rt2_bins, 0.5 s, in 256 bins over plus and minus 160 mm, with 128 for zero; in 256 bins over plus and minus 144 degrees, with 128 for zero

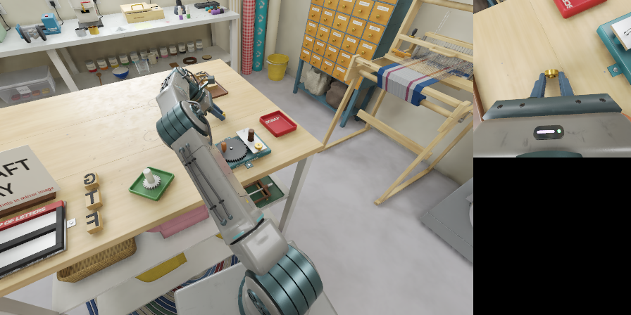R 707 -110 22, -15 -63 -76, -97 23 -1, 26. Base. Head -23 47. Camera -18 120 568, 63 -26 -73, -38 -92 0

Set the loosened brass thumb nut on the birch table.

0 128 128 122 128 128 128 255 128 128 128 128 128
